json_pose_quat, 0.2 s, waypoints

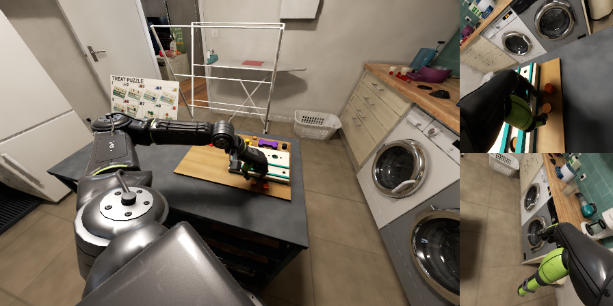R 385 -305 345, 0 0 -100, 100 0 0, 96, tips 15 -12 123, 21 106 124, 4 106 125, -13 107 122, -28 104 102. L 405 253 58, 4 -2 -100, -80 60 -4, 21, tips 15 -21 124, 15 -72 125, 6 -43 73, -10 -40 65, -22 -40 57. Base. Head 45 42. Camera 80 59 507, 53 53 -67, 71 -71 0
{"right": {"position": [0.385, -0.305, 0.345], "rotation": [0.001, -0.707, -0.707, 0.000], "gripper": 0.096, "thumb": [0.015, -0.012, 0.123], "index": [0.021, 0.106, 0.124], "middle": [0.004, 0.106, 0.125], "ring": [-0.013, 0.107, 0.122], "little": [-0.028, 0.104, 0.102]}, "left": {"position": [0.405, 0.253, 0.058], "rotation": [0.012, -0.449, 0.893, -0.015], "gripper": 0.021, "thumb": [0.015, -0.021, 0.124], "index": [0.015, -0.072, 0.125], "middle": [0.006, -0.043, 0.073], "ring": [-0.010, -0.040, 0.065], "little": [-0.022, -0.040, 0.057]}, "base": [0.000, 0.000, 0.000], "head": [0.785, 0.733]}

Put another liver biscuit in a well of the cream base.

{"left": {"position": [0.404, 0.253, 0.054], "rotation": [0.010, -0.446, 0.895, -0.020], "gripper": 0.022, "thumb": [0.015, -0.022, 0.124], "ring": [-0.010, -0.040, 0.066], "little": [-0.022, -0.039, 0.059]}, "head": [0.783, 0.733]}
